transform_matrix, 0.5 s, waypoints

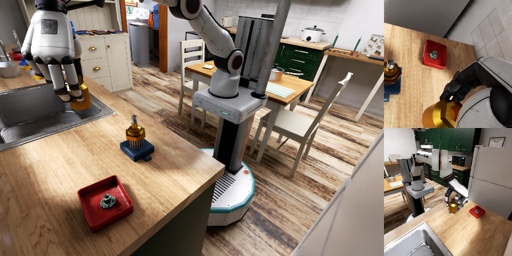R 761 -69 205, -10 -16 -98, 56 81 -19, 51, tips 22 28 176, 34 101 178, 9 100 178, -14 59 81, -31 59 74. Base. Camera 946 528 449, -65 -53 -55, -67 74 7
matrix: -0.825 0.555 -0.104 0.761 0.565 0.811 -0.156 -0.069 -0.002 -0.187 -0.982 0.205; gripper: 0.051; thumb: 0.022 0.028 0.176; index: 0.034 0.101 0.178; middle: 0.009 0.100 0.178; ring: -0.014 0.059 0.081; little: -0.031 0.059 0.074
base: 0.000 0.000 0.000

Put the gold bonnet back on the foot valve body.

matrix: -0.981 -0.191 0.028 0.688 -0.193 0.964 -0.180 0.038 0.008 -0.182 -0.983 0.217; gripper: 0.036; thumb: 0.023 0.047 0.173; index: 0.032 0.090 0.176; middle: 0.009 0.091 0.175; ring: -0.014 0.061 0.080; little: -0.030 0.059 0.072
